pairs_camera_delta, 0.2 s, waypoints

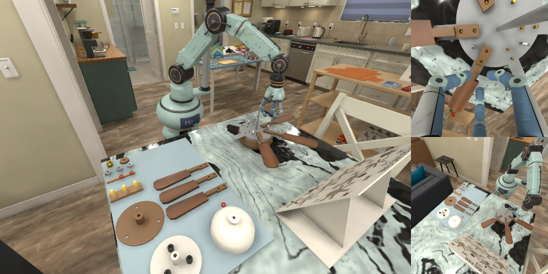R 337 -117 953, 2 82 57, -46 -50 73, 33, tips 0 -25 146, 21 12 147, -21 13 147. Base. Camera 574, 0 -82 -57

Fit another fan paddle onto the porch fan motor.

position x=+0 y=-9 z=-6 grip=+1 thumb thumb_x=+0 thumb_y=+0 thumb_z=+0 index index_x=+0 index_y=+0 index_z=+0 middle middle_x=+0 middle_y=+0 middle_z=+0 | base forward=+0 left=+0 turn_left=+0.0
